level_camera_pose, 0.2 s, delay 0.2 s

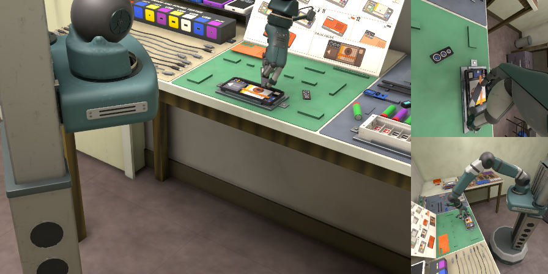R 157 715 1503, -31 88 36, -3 37 -93, 37, tips 14 12 113, 15 82 114, 6 44 65. Base. Camera 767, 0 51 86, 100 0 0
R539679626469588536497537407037t500500500i500500500m500500500 B500500500

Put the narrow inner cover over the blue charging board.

R541680622478593529473522406021t500504500i501495499
